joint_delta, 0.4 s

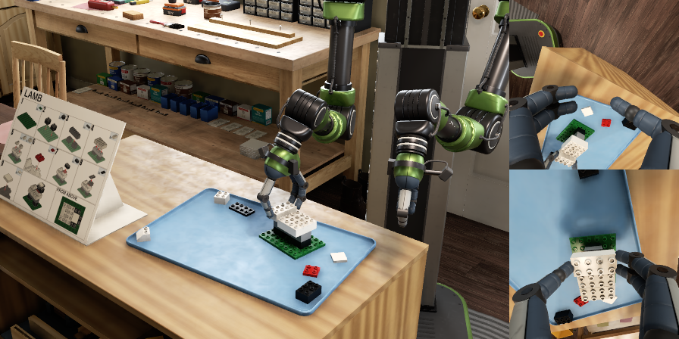R joints 9 -2 122 -19 -86 -153, 469 -320 82, -1 1 -100, -76 65 2, 57, tips 0 -37 145, 12 37 146, -12 37 146. L joints -32 23 98 -16 -84 -159, 573 -50 134, 0 0 -100, 99 -12 0, 42, tips 0 30 130, 12 -29 131, -12 -29 131. Torso joints 619. Base. Camera 1806 -136 827, -89 -17 -43, -18 98 -1

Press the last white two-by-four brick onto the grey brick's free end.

R496497491498511508485t500528493i500475495m500475495 Lt500500500i500500500m500500500 B500500500
